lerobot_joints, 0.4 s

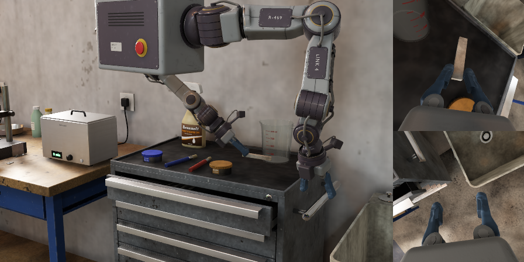R joints 103 58 -37 108 -45 16 109, 161 -468 188, 34 0 -94, 1 -100 0, 64. L joints 59 15 65 85 0 25 82, 364 -65 178, 40 -62 -68, -80 -60 8, 18. Torso joints 780. Base. Camera -891 -1062 603, 70 68 -22, 70 -71 0
{"right_j1.pos": 103.1, "right_j2.pos": 58.4, "right_j3.pos": -36.8, "right_j4.pos": 107.6, "right_j5.pos": -45.0, "right_j6.pos": 16.2, "right_j7.pos": 108.6, "right_grip.pos": 89, "left_j1.pos": 58.9, "left_j2.pos": 15.3, "left_j3.pos": 64.8, "left_j4.pos": 84.9, "left_j5.pos": 0.4, "left_j6.pos": 25.2, "left_j7.pos": 81.6, "left_grip.pos": 26, "t1.pos": 779.7, "forward.pos": 0.0, "left.pos": 0.0, "turn_left.pos": 0.0}

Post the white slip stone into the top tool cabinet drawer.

{"right_j1.pos": 103.1, "right_j2.pos": 58.3, "right_j3.pos": -36.8, "right_j4.pos": 107.6, "right_j5.pos": -45.0, "right_j6.pos": 16.2, "right_j7.pos": 108.6, "right_grip.pos": 89, "left_j1.pos": 48.4, "left_j2.pos": 13.5, "left_j3.pos": 71.2, "left_j4.pos": 100.9, "left_j5.pos": 9.3, "left_j6.pos": 58.3, "left_j7.pos": 96.2, "left_grip.pos": 0, "t1.pos": 779.8, "forward.pos": -0.1, "left.pos": 0.2, "turn_left.pos": 0.0}
